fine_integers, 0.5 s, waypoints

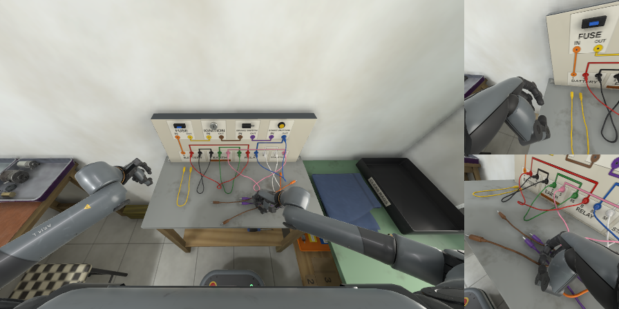R 410 -118 8, -24 27 -93, 92 37 -13, 0, tips 18 38 107, 25 53 107, 6 45 63, -14 42 57. L 470 331 167, 13 -36 -92, -81 -57 11, 10, tips 17 -28 108, 26 -65 109, 6 -44 75, -13 -40 67. Base. Head 0 49. Camera 129 0 698, 66 0 -75, 0 -100 0
41045,-11844,812,-15825,-22894,-1214,0,1802,3801,10716,2452,5312,10738,560,4492,6334,-1352,4248,5652,46995,33054,16696,25346,-12841,4124,1013,1698,-2781,10763,2561,-6502,10886,560,-4387,7482,-1312,-4040,6674,0,0,0,23,8504

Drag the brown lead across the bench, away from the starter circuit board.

40858,-13313,571,-19333,-20247,-2034,0,1799,4302,10473,2455,4934,10559,560,4494,6326,-1342,4251,5644,46967,33057,16713,25351,-12844,4130,1019,1675,-2747,10766,2538,-6509,10881,560,-4403,7405,-1319,-4050,6696,-3,0,-3,43,8508
